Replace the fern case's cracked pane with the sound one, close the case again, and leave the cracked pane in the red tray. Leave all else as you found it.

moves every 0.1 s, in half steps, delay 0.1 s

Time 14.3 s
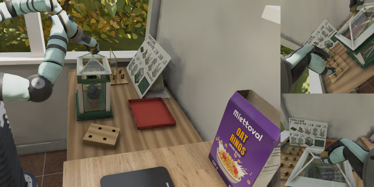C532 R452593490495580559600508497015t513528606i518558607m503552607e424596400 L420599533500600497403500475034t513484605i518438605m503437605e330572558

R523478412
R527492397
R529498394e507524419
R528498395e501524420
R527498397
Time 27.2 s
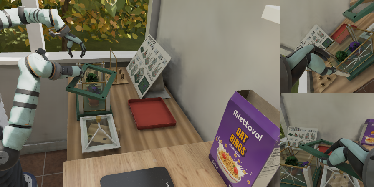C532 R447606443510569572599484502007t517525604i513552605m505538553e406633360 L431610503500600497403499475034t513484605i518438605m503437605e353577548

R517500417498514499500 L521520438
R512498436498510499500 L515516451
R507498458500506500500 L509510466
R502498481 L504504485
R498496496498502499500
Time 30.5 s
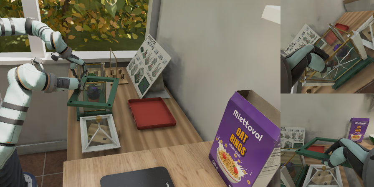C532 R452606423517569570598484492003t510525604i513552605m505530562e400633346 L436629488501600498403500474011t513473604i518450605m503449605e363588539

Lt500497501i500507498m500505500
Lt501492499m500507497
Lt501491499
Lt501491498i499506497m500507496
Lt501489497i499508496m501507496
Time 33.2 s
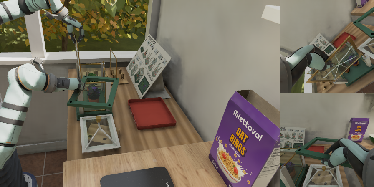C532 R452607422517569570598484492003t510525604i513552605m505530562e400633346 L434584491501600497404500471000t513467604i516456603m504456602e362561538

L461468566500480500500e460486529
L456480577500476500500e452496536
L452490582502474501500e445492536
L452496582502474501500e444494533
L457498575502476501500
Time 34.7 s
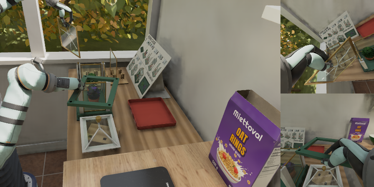C532 R452606423517569570598484492003t510525604i513552605m505530562e400633346 L415579528502600498423500436000t513467604i516456603m504457601e335555553

B507501482
B512501470
B517502460
B522502450
R500498500501500498500 B525502440
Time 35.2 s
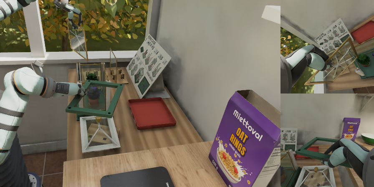C532 R457606411525569568597484481003t510525604i513552605m505530562e398633341 L430579520502600497417500445000t513467604i516456603m504457601e350555553

B528502433
L496494495 B530502429
B531502426
R497496497 B532502425
B532502426
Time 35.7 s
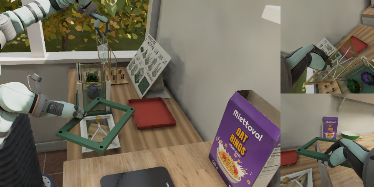C532 R463606381542569559588484456003t510525604i513552605m505530562e388633329 L467579492501600497405500469000t513467604i516456603m504457601e397555546

B530502429
B527502435
B524502443
B521502451
B516502461
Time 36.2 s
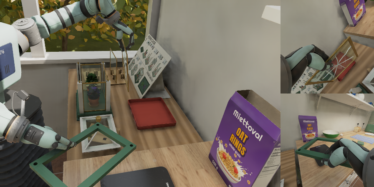C532 R462607351555569547575484435003t510525604i513552605m505530562e375633320 L493579458500600497400500494000t513467604i516456603m504457601e440555527

B511501473
B506501486
hold
hold
hold
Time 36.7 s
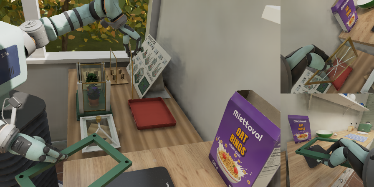C532 R460606343559569543570484430003t510525604i513552605m505530562e370633318 L498579447500600497400500501000t513467604i516456603m504457601e454555518

hold
hold
hold
hold
hold
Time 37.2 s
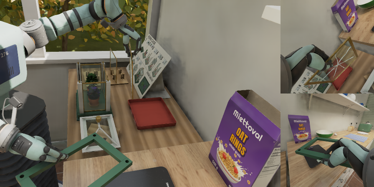C532 R460607343558569543570484430003t510525604i513552605m505530562e370633318 L499579448500600497400500501000t513467604i516456603m504457601e454555518

L498496506
L503500514500498502500
L509504526498496504500
L515506537498494504500
L522512551496492504500
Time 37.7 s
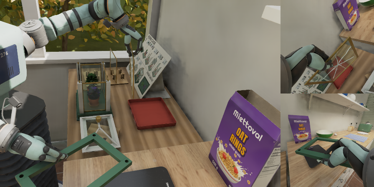C532 R460606343558569543570484430003t510525604i513552605m505530562e370633318 L500580452498600496400498499000t513467604i516456603m504457601e453556520

L526518563496490506500
L529526569496488508500
L529536569496488510500
L526546561496490508500
L524554551498492506500
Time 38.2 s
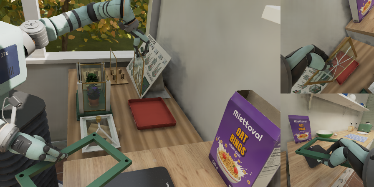C532 R460606343558569543570484430003t510525604i513552605m505530562e370633318 L508589469491599492401490489000t513467604i516456603m504457601e448560529

L517562535498494506500
L513568524498496504500
L509568514500498502500
L504562506500498502500
L500548502
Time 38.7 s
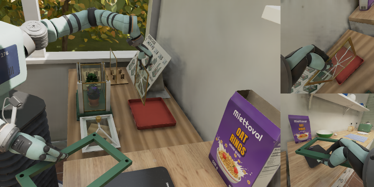C532 R460606343558569543570484430003t510525604i513552605m505530562e370633318 L513608477486599490402485485000t513467604i516456603m504457601e446567533

L500536502
L498522500498500500500
L498510500
L498502500500500500500
hold
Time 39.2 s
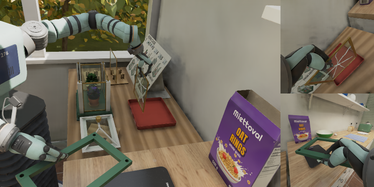C532 R460606343558569543570484430003t510525604i513552605m505530562e370633318 L514617477485598489403484485000t513467604i516456603m504457601e446571534

hold
hold
hold
hold
L496494498
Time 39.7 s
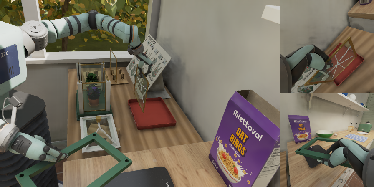C532 R460606343558569543570484430003t510525604i513552605m505530562e370633318 L514617477485598489403484485000t513467604i516456603m504457601e446571534

hold
hold
hold
L498514500500500502500
L500534500500502504500
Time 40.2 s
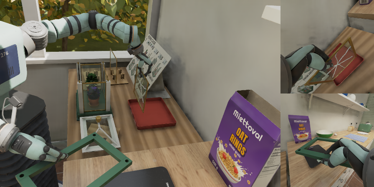C532 R460606343558569543570484430003t510525604i513552605m505530562e370633318 L514617477485598489403484485000t513467604i516456603m504457601e446571534

L500546498498502504500
L500552498498500504500
L500548500498500504500
L498540500498500506500
L498536500
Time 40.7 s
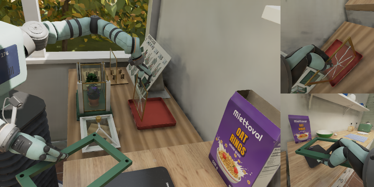C532 R460606343558569543570484430003t510525604i513552605m505530562e370633318 L514631476480597488403479486000t513467604i516456603m504457601e448577533

L504530500500500502500
L518522505504498500500
L534512511506498496500
L540508513506498494500
L540512513506496494500
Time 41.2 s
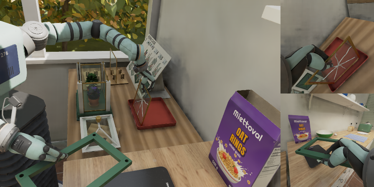C532 R460606343558569543570484430003t510525604i513552605m505530562e370633318 L520638478480598491404479484000t513467604i516456603m504457601e451581530

L538520513504496498500
L536524513502496502500
L532524511502496504500
L528520507500496502500
L514510503500498500500
